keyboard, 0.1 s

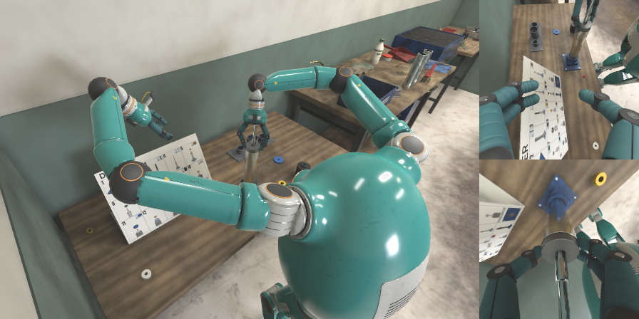R 81 621 801, -1 95 -31, 99 -2 -10, 49, tips 0 -32 145, 12 33 146, -12 34 147. L -222 511 718, 55 77 34, 53 -1 -85, 57, tips 0 37 136, 12 -37 137, -12 -37 137. Base. Camera 921, 3 66 75, 100 -5 0

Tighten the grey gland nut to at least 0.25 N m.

R> d1 e9 x15 thumb 0 1 -1 index 0 -1 -1 L> x1
